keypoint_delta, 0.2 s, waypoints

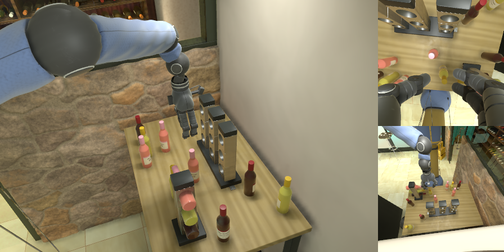R -66 671 855, 1 100 -1, 34 -1 -94, 42, tips 0 -32 176, 15 32 178, -15 33 178. Base. Camera 1010, -5 61 79, 100 8 0

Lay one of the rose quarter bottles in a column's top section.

R507548524506499491493500511t500508498i500494499m500493499 B500500500
